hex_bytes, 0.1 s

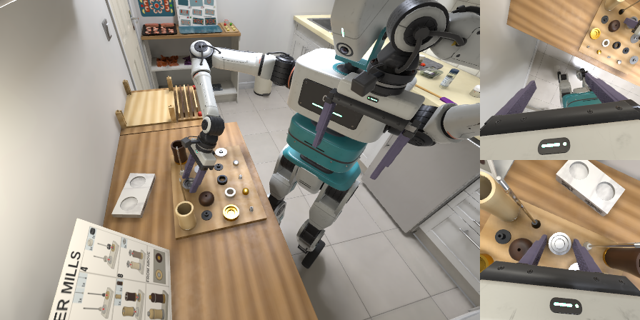R -170 678 537, -38 90 -22, -51 0 86, 68. L 250 337 354, 0 100 0, -73 0 69, 128. Base. Camera 719, 3 71 70, 100 -4 0

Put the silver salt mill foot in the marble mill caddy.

800800800800800800A5A800800800800800800000800800800
